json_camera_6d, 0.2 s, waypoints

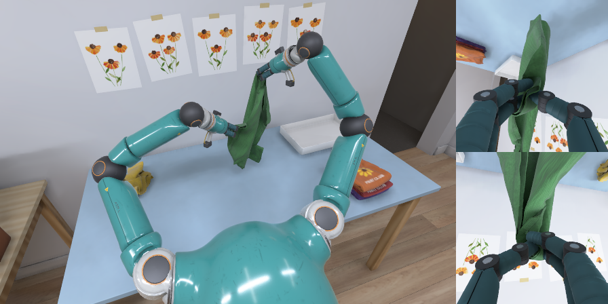R 133 -286 893, -42 6 91, -83 38 -41, 0, tips 0 1 140, 12 1 143, -12 8 146. L 8 -80 898, 48 12 87, -81 -31 49, 0, tips 0 3 140, 12 -7 144, -12 -8 145. Base. Camera 843, -6 -80 -60
{"right": {"position": [0.133, -0.286, 0.893], "rotation": [0.373, 0.922, 0.107, -0.828, 0.383, -0.410], "gripper": 0.000, "thumb": [0.000, 0.001, 0.140], "index": [0.012, 0.001, 0.143], "middle": [-0.012, 0.008, 0.146]}, "left": {"position": [0.008, -0.080, 0.898], "rotation": [-0.330, 0.943, 0.049, -0.812, -0.311, 0.494], "gripper": 0.000, "thumb": [0.000, 0.003, 0.140], "index": [0.012, -0.007, 0.144], "middle": [-0.012, -0.008, 0.145]}, "base": [0.000, 0.000, 0.000]}

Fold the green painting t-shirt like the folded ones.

{"right": {"position": [0.144, -0.272, 0.898], "rotation": [0.459, 0.877, 0.139, -0.713, 0.458, -0.532], "gripper": 0.000, "thumb": [0.000, 0.019, 0.127], "index": [0.012, -0.014, 0.133], "middle": [-0.012, -0.015, 0.133]}, "left": {"position": [-0.024, -0.096, 0.873], "rotation": [-0.334, 0.941, 0.051, -0.809, -0.314, 0.497], "gripper": 0.000, "thumb": [0.000, -0.017, 0.127], "index": [0.012, 0.013, 0.134], "middle": [-0.012, 0.013, 0.133]}, "base": [0.000, 0.000, 0.000]}
